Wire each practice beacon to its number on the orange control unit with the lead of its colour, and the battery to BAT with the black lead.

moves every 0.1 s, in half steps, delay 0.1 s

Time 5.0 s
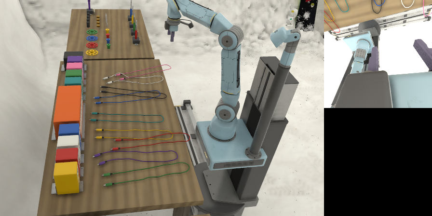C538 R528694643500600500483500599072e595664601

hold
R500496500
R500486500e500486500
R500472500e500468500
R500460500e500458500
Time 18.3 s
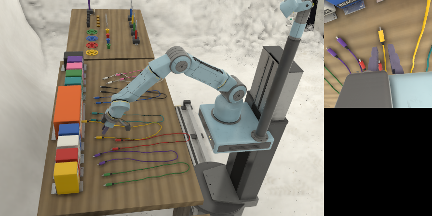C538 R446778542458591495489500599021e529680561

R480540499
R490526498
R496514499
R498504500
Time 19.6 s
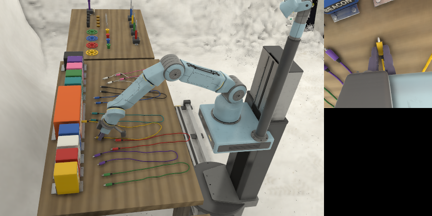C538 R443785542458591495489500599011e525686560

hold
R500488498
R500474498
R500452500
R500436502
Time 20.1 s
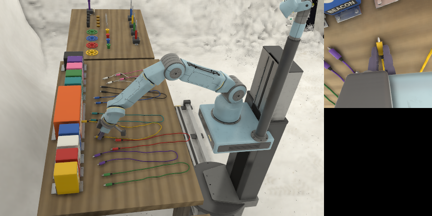C538 R443781542458591495489500599011e527683561

R500428500
R502432500
R500448500
R500464500
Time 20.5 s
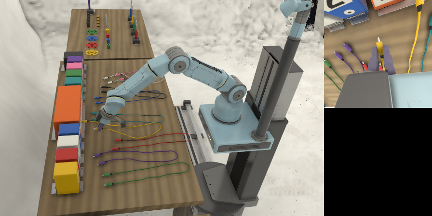C538 R443766542458591495489500599011e531675563

R500484500
R500494500
hold
hold
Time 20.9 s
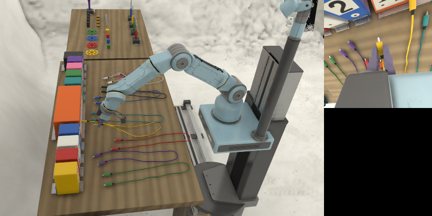C538 R443763542458591495489500599011e532674563

B500501500
B500507500
B500519500
B500532500
B500543500
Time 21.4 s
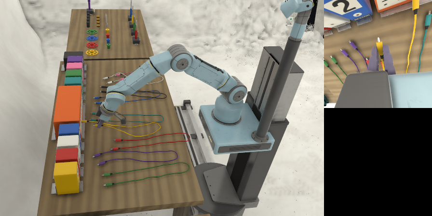C538 R444763537458591495489501599011e533674556

B500552500
B500558500
B500560500
B500557500
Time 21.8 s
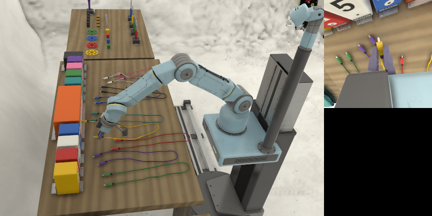C538 R447763517458591495489500599011e536674538

B500552500
B500543500
R499500504 B500534500
B500522500
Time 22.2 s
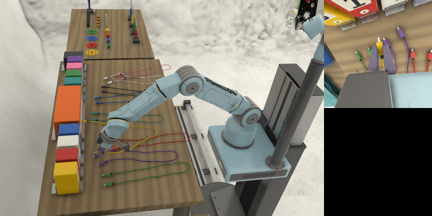C538 R451763492458591495489500599011e541674512

hold
hold
hold
hold
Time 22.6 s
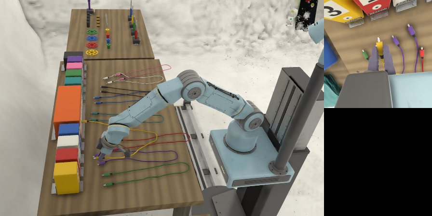C538 R452763489458591495489500599011e541674510

hold
hold
R493500483500498500500
R486500459
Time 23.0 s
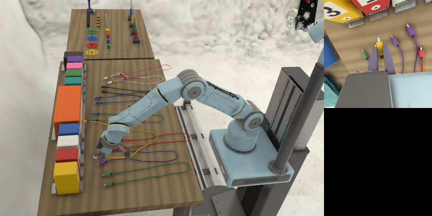C538 R452763488458591495489500599011e541675509

R476500433500496500500
R470498420500494500500
R473500429
R481500452500496502500
